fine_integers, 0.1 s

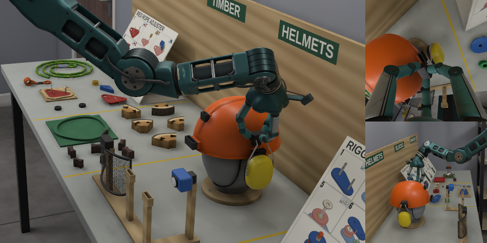R 629 -156 231, 7 25 -97, -83 -53 -19, 24, tips 0 -22 152, 10 6 147, -24 14 152. Base. Camera -31 -1284 806, 34 85 -39, 93 -35 5
62887,-15590,23093,-25473,13625,818,2430,0,-2249,15195,973,562,14731,-2393,1381,15205,0,0,0

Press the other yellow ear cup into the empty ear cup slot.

64137,-14852,22574,-25772,13636,726,968,-100,950,13295,-827,-138,13531,1405,-1317,12114,-20,0,-1
